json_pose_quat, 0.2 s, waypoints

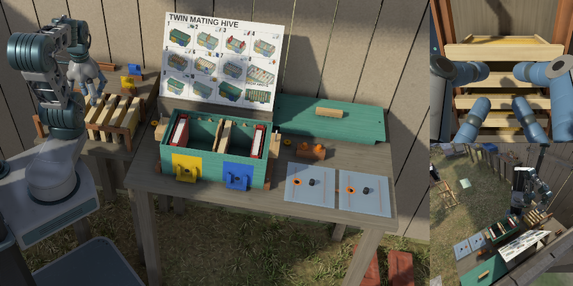R 321 248 159, 0 -1 -100, 100 -8 0, 45, tips 0 -32 158, 32 0 158, 0 32 157, -32 0 157. Base. Camera -160 -1023 1223, 45 54 -70, 78 -62 2
{"arm": {"position": [0.321, 0.248, 0.159], "rotation": [0.004, 0.734, 0.679, -0.002], "gripper": 0.045, "thumb": [0.000, -0.032, 0.158], "index": [0.032, 0.000, 0.158], "middle": [0.000, 0.032, 0.157], "ring": [-0.032, 0.000, 0.157]}, "base": [0.000, 0.000, 0.000]}

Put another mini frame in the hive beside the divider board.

{"arm": {"position": [0.305, 0.271, 0.151], "rotation": [0.000, 0.734, 0.679, 0.000], "index": [0.032, 0.000, 0.157]}}
